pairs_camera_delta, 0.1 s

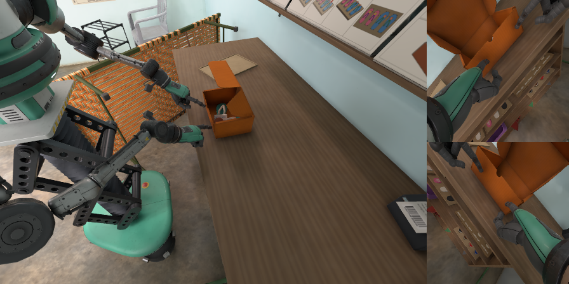R -76 16 735, 11 61 78, 77 -55 32, 0, tips 39 83 86, 27 144 97, 5 41 64, -9 38 59, -21 38 54. L -136 -153 887, 9 67 74, -99 -2 14, 0, tips 38 -83 86, 25 -146 93, 5 -41 64, -10 -38 58, -21 -37 55. Base. Camera 1369, -4 -66 -75

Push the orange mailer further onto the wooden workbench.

R: position x=+3 y=-4 z=+2 rotation rx=+0.0 ry=+0.3 rz=+0.1 thumb thumb_x=+0 thumb_y=+0 thumb_z=+0 middle middle_x=+0 middle_y=+0 middle_z=+0 ring ring_x=+0 ring_y=+0 ring_z=+0 little little_x=+0 little_y=+0 little_z=+0 | L: position x=+6 y=-2 z=+2 rotation rx=+0.0 ry=+0.3 rz=+0.4 thumb thumb_x=+0 thumb_y=+0 thumb_z=+0 index index_x=+2 index_y=+1 index_z=+2 middle middle_x=+0 middle_y=+0 middle_z=+0 ring ring_x=+0 ring_y=-1 ring_z=+0 little little_x=+0 little_y=+0 little_z=+0 | base forward=+0 left=+0 turn_left=+0.0
